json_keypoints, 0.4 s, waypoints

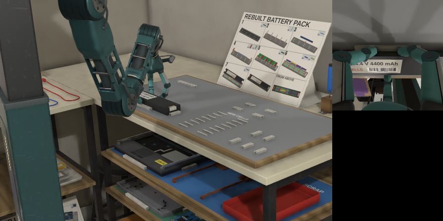R 356 275 36, -1 -1 -100, -32 -95 1, 61, tips 0 -34 150, 28 16 149, -43 25 151. Base. Camera -285 -1431 594, 36 88 -32, 92 -39 -6
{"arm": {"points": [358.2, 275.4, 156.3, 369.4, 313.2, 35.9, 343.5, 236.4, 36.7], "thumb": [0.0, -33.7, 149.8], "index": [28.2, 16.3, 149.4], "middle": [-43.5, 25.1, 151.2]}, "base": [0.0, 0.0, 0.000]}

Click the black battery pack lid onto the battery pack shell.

{"arm": {"points": [356.9, 276.5, 149.5, 366.2, 306.0, 29.0, 345.0, 243.6, 30.1], "thumb": [0.0, -25.9, 147.9], "index": [16.0, 9.7, 146.0], "middle": [-15.1, 8.9, 144.6]}}
